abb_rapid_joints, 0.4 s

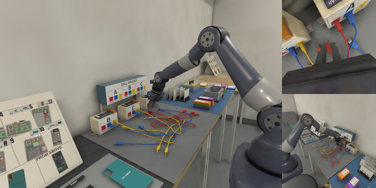R joints 13 48 70 -1 36 1, 674 -140 47, 41 -10 -90, -24 -97 0, 18. Torso joints 417. Base. Camera 141 654 410, 59 -76 -28, -80 -60 -4
MoveAbsJ [12.7,48.4,70.0,-0.8,36.2,1.5], vmax, fine, tool0;
g_MoveTo 17.8;
Set_torso [417.4];
Set_base [0.0,0.0,0.0];

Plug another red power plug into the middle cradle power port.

MoveAbsJ [13.6,51.1,67.3,5.2,40.1,-12.6], vmax, fine, tool0;
Set_base [0.2,0.0,0.0];
